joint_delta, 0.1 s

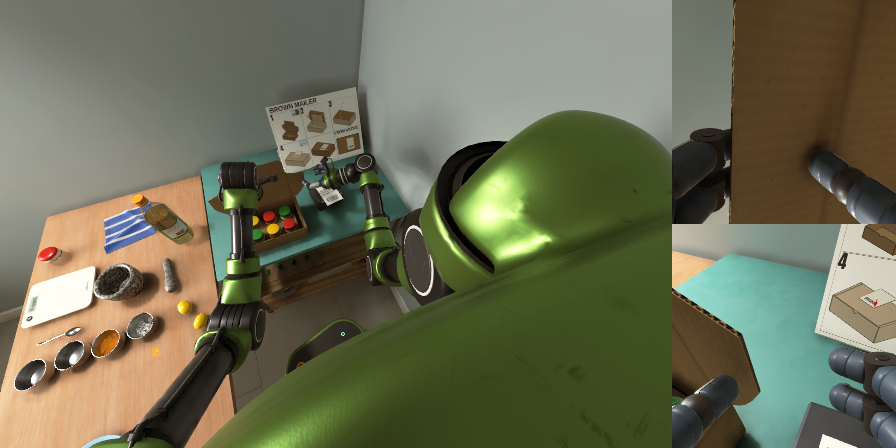R joints 30 12 89 70 -97 28, 641 -315 972, 83 30 -47, 34 -94 0, 51, tips 0 -35 146, 12 34 147, -12 33 146. L joints -33 29 91 -8 -98 17, 689 -108 1068, 87 -20 -46, -44 10 -89, 28, tips 0 23 145, 12 -22 147, -12 -22 147. Torso joints 665. Base. Camera 88 -41 1654, 41 -29 -87, -58 -81 0

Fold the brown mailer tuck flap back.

R500501499500500500501t500500499i500500500m500500500 L491452531477587510489t500493497i500506498m500506498 B500500500
